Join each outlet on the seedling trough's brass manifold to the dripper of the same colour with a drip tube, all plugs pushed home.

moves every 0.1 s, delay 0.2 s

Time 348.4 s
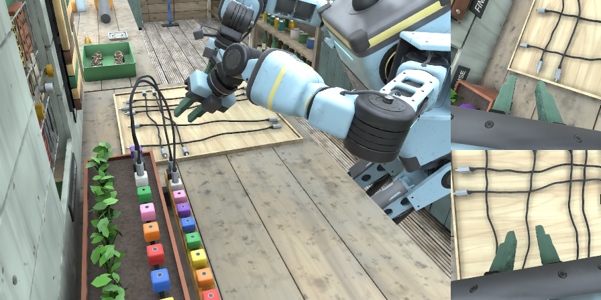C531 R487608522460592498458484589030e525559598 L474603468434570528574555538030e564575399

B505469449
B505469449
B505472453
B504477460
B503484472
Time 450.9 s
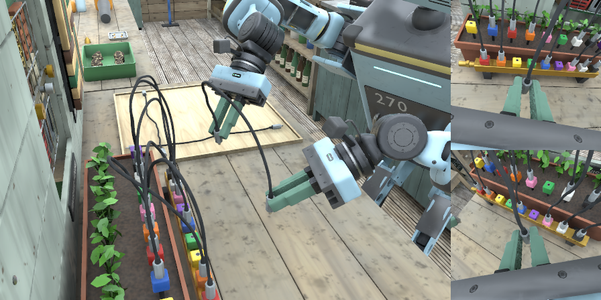C531 R498588416461570440417500555013e516542525 L519597376414550492491500600013e640584365

R477503487500514502500 L479505502
R464506478499522503500 L467509502
R455507473497527505500 L459510502
R453507473495527508500e520514445 L457511503499501500500
R455507475494525509500 L458512504
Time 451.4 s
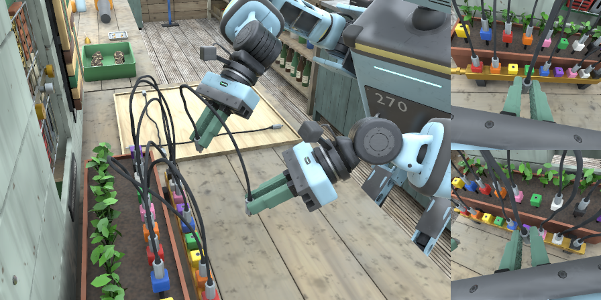C531 R486590409446568451432499574013e518543515 L508599376414550493491500600013e632584368

R463509479494519508500 L464513502499500501500
R470513483495513506500 L471515501
R480512490 L480514500
R489510495 L488510500
R495505498 L495505500
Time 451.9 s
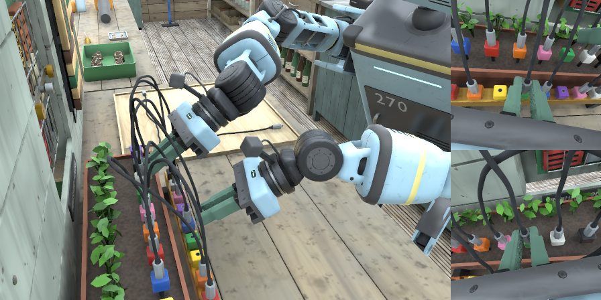C531 R465596397424557469463500593013e528556489 L489607378414550493492501600013e614586381

L499501500
hold
hold
R498504501500501500500 L499504500
R497508500 L498508501
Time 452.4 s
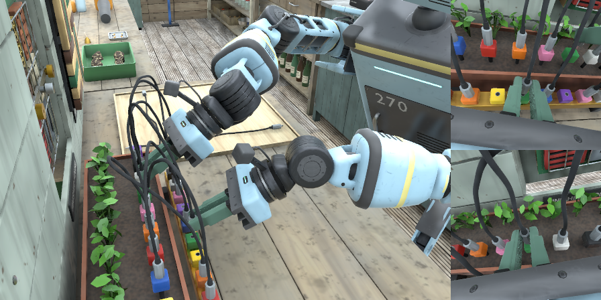C531 R464598396424557469462500593013e529559486 L487609377414550493492501600013e611588383

R497510499 L497510501
R498509499 L498509500500500499500
R499509500500500499500 L499509500
R499513500501500498500 L499512499501500498500
R498520499502500497500 L499519499501500496500
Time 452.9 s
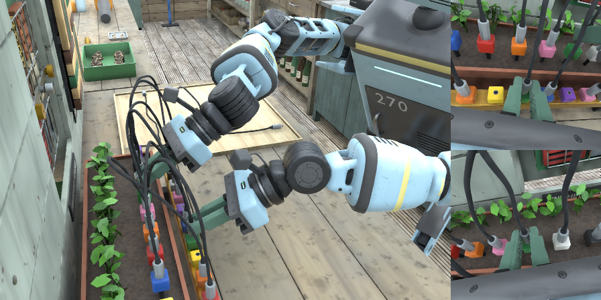C531 R463601396423556470463500593013e529562485 L486612378414550493492501600013e610589385

R498527499502500496500 L499526499500500495500
R498534499502500494500 L499533499500500493500
R498540499504500493500 L498540499501500492500
R498537499504500493500 L498540499502500491500
hold
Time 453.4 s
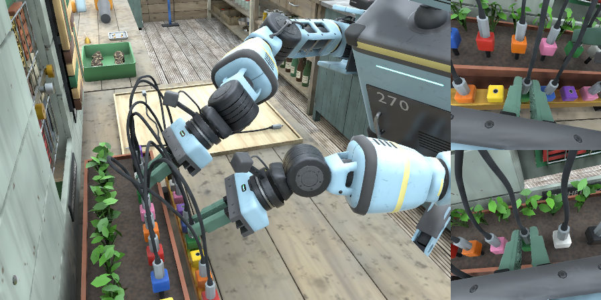C531 R463603396423556469463501593014e529564485 L486614378414550492492502600013e609590386

hold
R498520499503500495500 L499520499501500494500
R498505499502500498511 L500506499501500497511
R499502499502500499500 L500503499501500498500
R498499500 L499502500
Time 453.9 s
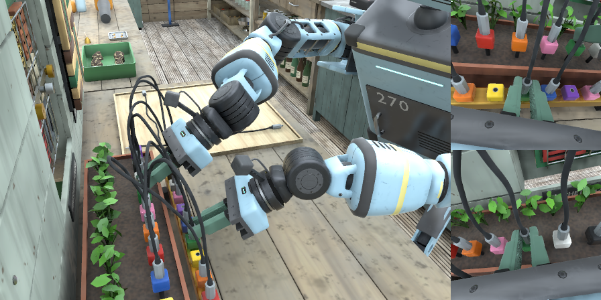C531 R463603396423556469463501593013e529564485 L486614378413549492492501600013e609591386

hold
R502497502 L503497501
R506496503 L507496500
R512492504 L513493500e513493487
R522487509 L521488501
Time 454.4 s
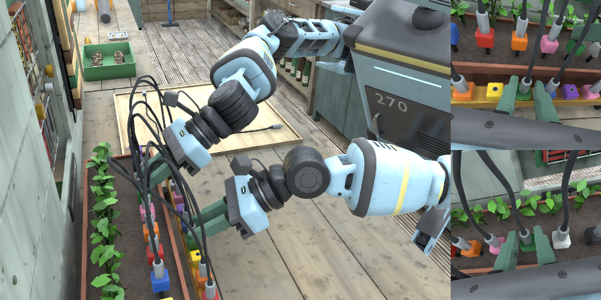C531 R463602397424557470463500593024e528561486 L487614378414550493492500600024e611590384

R532485513e497470518 L526485503
R540486516e500467517 L526487503
R544491519e500471518 L523491502
R542496525503499500500e493482522 L520494501
R535500532507498499506e490488524 L519497500498501499506
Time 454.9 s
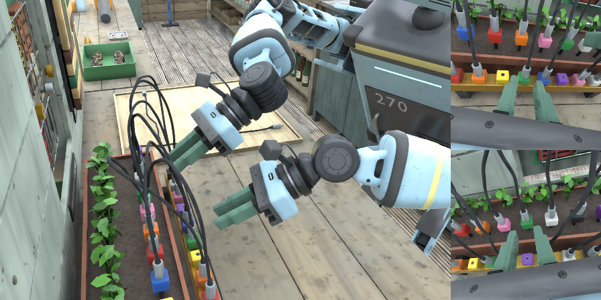C531 R482595404423557469463500593024e527546495 L499607379414550493492501600024e623587374

R521505543514495498500e488488530 L520499499496501497500
R508508552520493497500e483494537 L522499497495502496500
R496511559524490496500e480500542 L523499496495502495500
R489513564527488495500e478507548 L524501496494502494500
R486513566528487494500e481508549 L524501496493503494500
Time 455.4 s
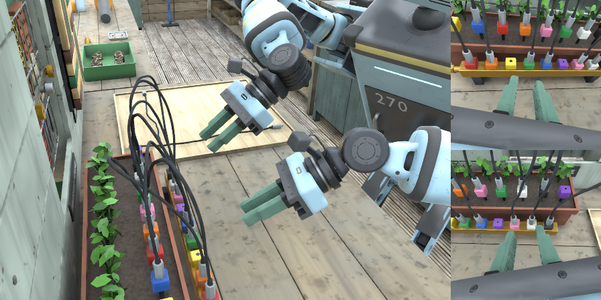C531 R492597425427565477455480587030e521542509 L510605378416553491494507600024e630586370

R487513564527487493500e483513547 L524500496493503495500
R490510552522489494500e488512539 L520500496495502496500
R493509538516491495500e494507527 L514500497497502496500
R496505520509495497500 L507500498
hold
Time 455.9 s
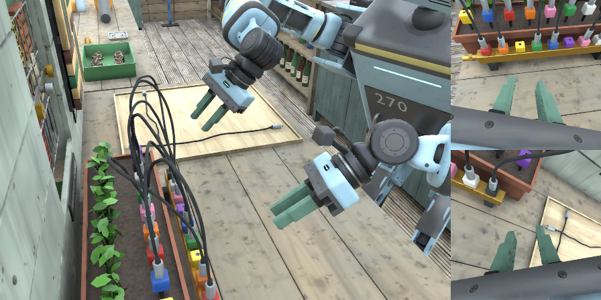C531 R485603458438579494433452556030e512547536 L522606376421560488500519598030e640582365

hold
hold
hold
hold
L500501501
L499501501
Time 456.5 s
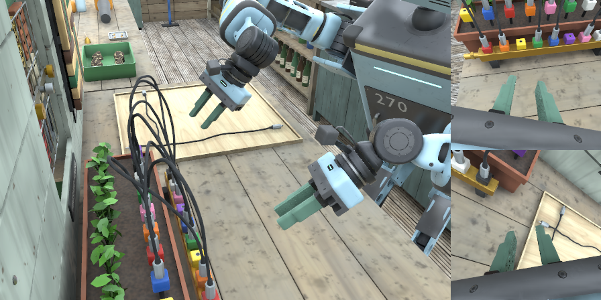C531 R485604459439579496432451554030e512547537 L523605376421561489500519598030e640581365

hold
hold
hold
B499498499
B498494496
B497488492
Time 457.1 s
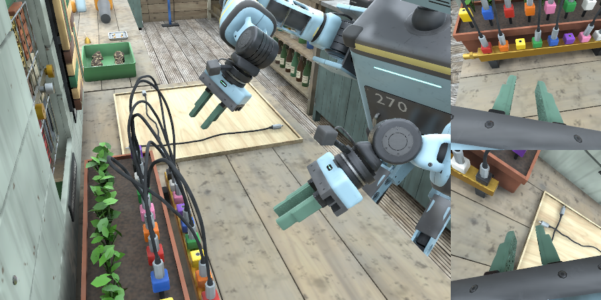C531 R485604459439579496432451554030e512547537 L522606376421561489500519598030e640582365

L500500502499500500500 B495482488
L499500502 B493477484
B492473481
B491469479
B490466477
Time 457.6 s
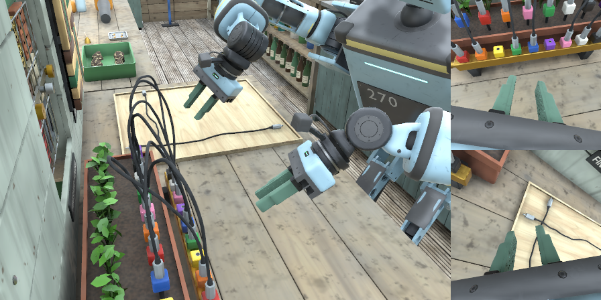C531 R479604477439579499435451558030e509547554 L512606392421560492505520598030e629582375

B489465476
R500500501 B489466476
B490467477
B491469479
B492472481
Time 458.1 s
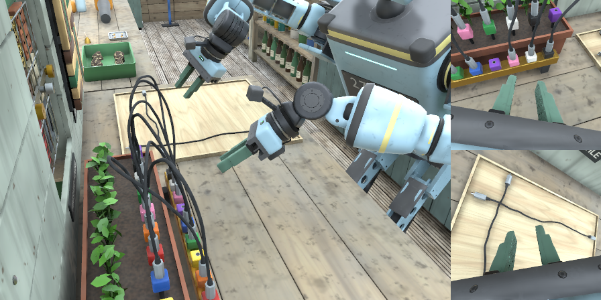C531 R471604507439579504440451563030e508547578 L497606420420561499513520597030e614582391

B493477484
B494482487
B496487491
B498493495
hold
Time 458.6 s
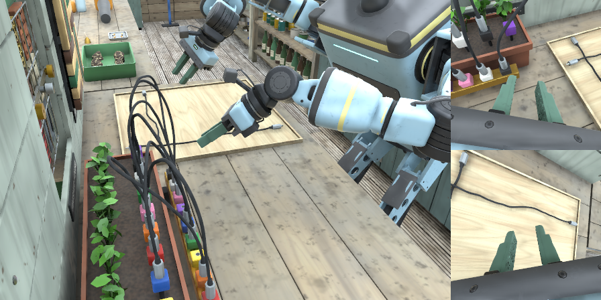C531 R466604532440579508444451567030e507547603 L487605443420561504519520596030e600582409

hold
hold
hold
hold
hold
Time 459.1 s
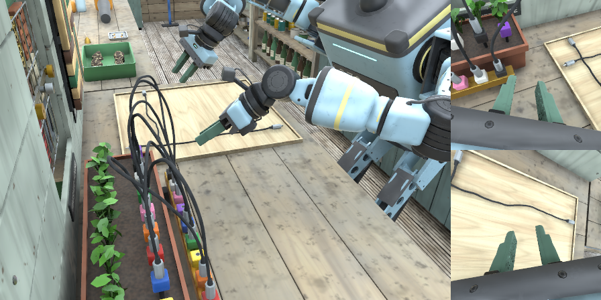C531 R466604532440579508444451567030e508547603 L486606443420560504520520596030e599582409

R500500500
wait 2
R492503509506496496500
R484506519512491492500
R474509531518486488500
R467511539523483484500
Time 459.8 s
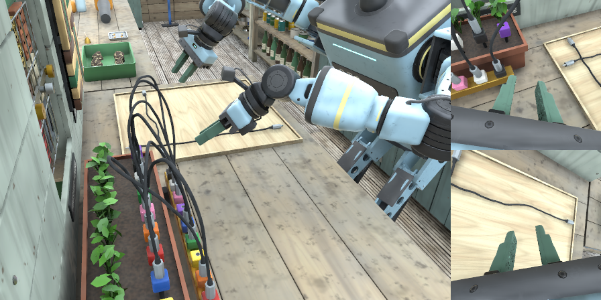C531 R464604535442581510439449561030e507548605 L486606443420560504520520596030e599582409

R464511543524480481500
R465511542523479479500
R465511543522479478500e495508488
R465510541521478478500
R467510539518479478500
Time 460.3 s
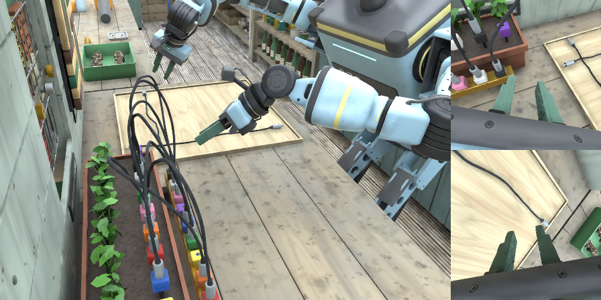C531 R448610554462588527412456520030e506552606 L486606444420560504520520596030e599582409

R470513536516482479500
R476518529512485483500
R483524519508489488500
R491524510505494494500
R497521503
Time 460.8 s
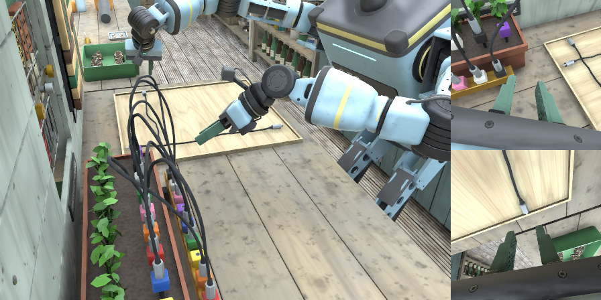C531 R430618576485587546403496476030e502564592 L486606443420561504520520596030e599582409

R500513500
hold
hold
hold
R500512502
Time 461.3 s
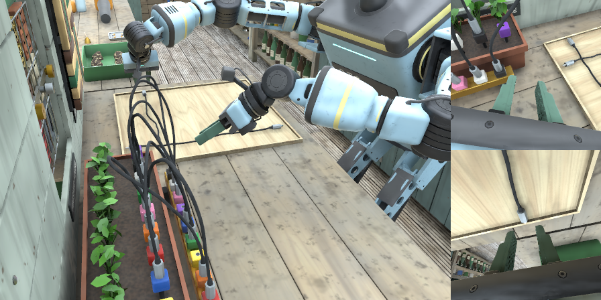C531 R429626577486586548404500473030e501567591 L486606444420560504520520596030e599582409

R500523503499499500500
R500525503
R500519501500499500500
R501514500
R500509500
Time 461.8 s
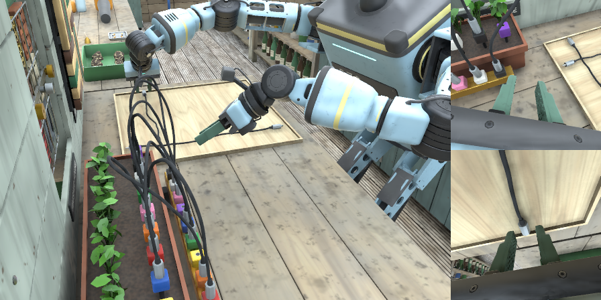C531 R429635578486587548404500472030e500572592 L486606444420561504520520596030e599582409

R500505500
hold
hold
R500502500500500499470
hold
hold
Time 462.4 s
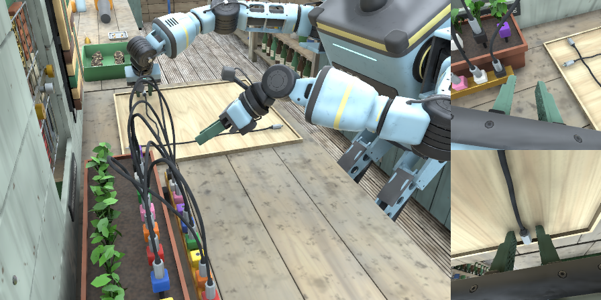C531 R429637578485587548404500472030e500573592 L486606444420560504520520596030e599582409

hold
hold
hold
R507500502500502500500 L500500499499500499500
R514496504500504500500e501495518 L501500498497501499500
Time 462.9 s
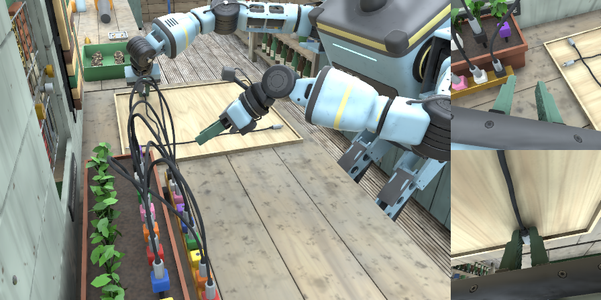C531 R429637578486587548404500471013e500573591 L486606443420560504520520596030e599582409

R523491505499507500500 L502500498495502498500
R532489505499509500500 L503501496494503496500
R540490504500511499500 L504501494492504495500
R545493503500513499500 L505501493490504495500
R549495502500514499500 L505501493489505495500
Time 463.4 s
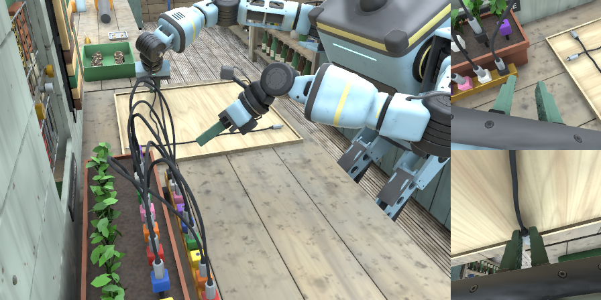C531 R441634580491587548402499482013e501569602 L487606442423564502524526593030e599580410

R551496502500515500500 L505501493489506494500
R551496501500515500500e507491521 L506501492489506493500
R551497499500515499500e507490517 L506501492489505493500
R551498495500515499500e505492511 L506501492489506493500
R550498491500515499500 L506501492489507492500
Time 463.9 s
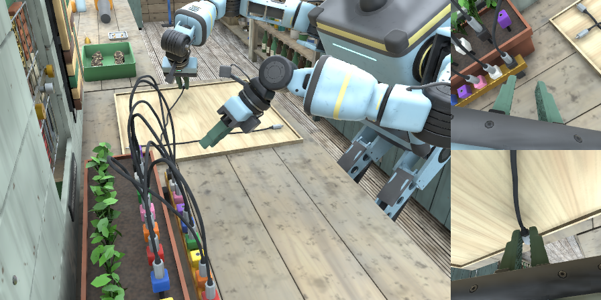C531 R467631581503587549400499508013e505564616 L490607438431572495537541583030e599576410

R550499487500515499500 L505501492488507492500
R550500485500515500500 L505501492488507492500
R549500484500514500500 L505501492489507491500
R547499483500514499500 L506500493490507491500
R539500486500512499500 L505501494491506493500
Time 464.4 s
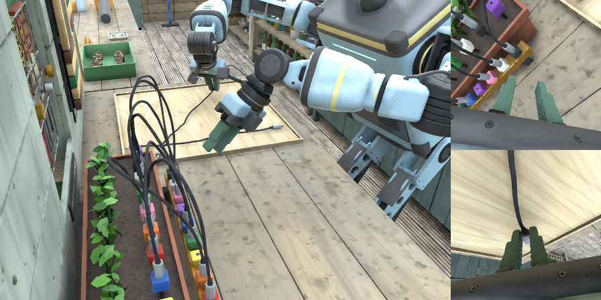C531 R497631574517587546407499537013e507562620 L493607433442580486555552565030e596570412

R528500490501509499500e499496494 L503500495493505495500
R515500495
R505500498
hold
hold
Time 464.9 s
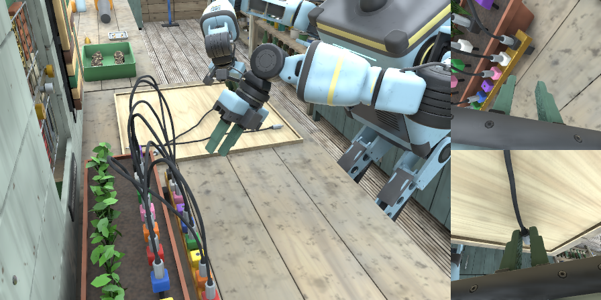C531 R510631569524587544413500549013e506561618 L495607431447583482564553556030e595568413

R500500498
R500500495 B500498498
R501500492500499500500 B500496495
R501501489 B500494493
R502501485499498500500 B500492491
R503500481499497500500 B499490489
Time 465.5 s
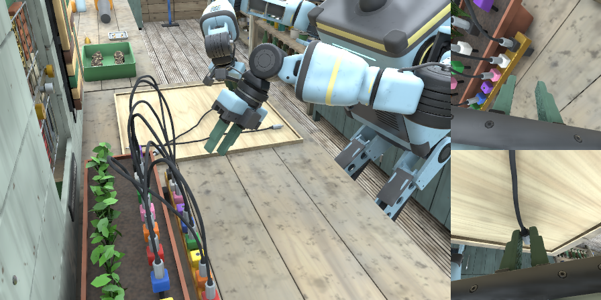C531 R510631569524587544413500549013e506561618 L494607433447583482564553556030e594568414

R503500479500497500500 B499488487
R504500477500497500500 B499487486
R504500475500497500500 B500486484
R504500472500497500500 B500485483
R504500471500497500500e497496470 B499484483
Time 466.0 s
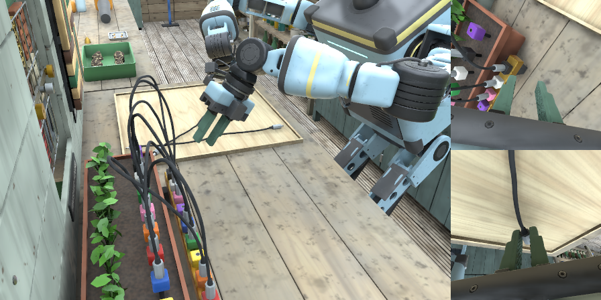C531 R510631569524587544413500548013e504561618 L487607444446583484566553553030e586568421

R504500471499497500500 B499484483
R505500472499497500500 B499485482
R505500471500496500500 B499485482
R505500472500496500500 B499485483
R504500475500497500500 B499486485
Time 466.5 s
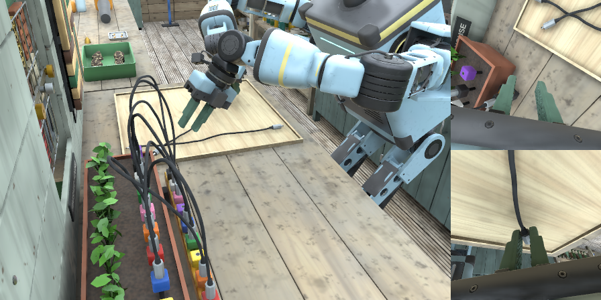C531 R509631569525587543413500549013e503560618 L477607462445583488570553548030e574568432

R503500477500498500500 B499487486
R503500479500498500500 B500489487
R503500482500497500500 B500490489
R502500485 B500492491
R502500489 B500494493
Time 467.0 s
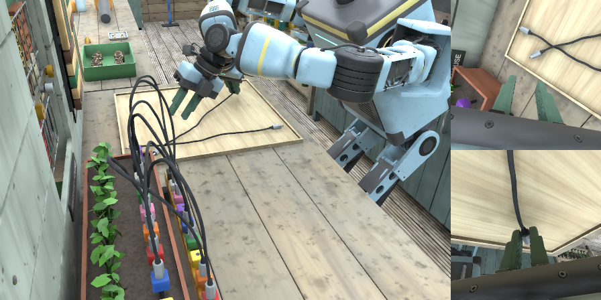C531 R509631569525587543413500549013e503561618 L469607478445583491573553544030e563568443

R501500493500499501500 L501500500 B500496495
R501500496
hold
hold
hold
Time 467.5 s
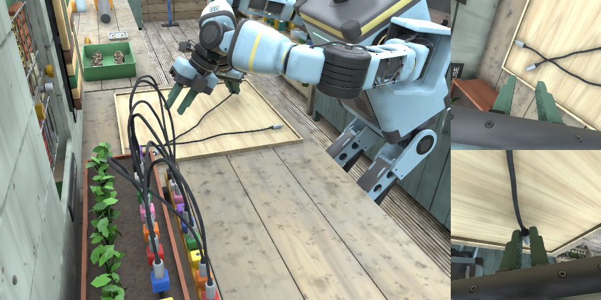C531 R509631569524587544413500549013e504562618 L467607484445583492573553542030e561569446

hold
R500500500 L498502499494504496500
L496504497487509492500
L493507496481514487500
L491508495476518483500
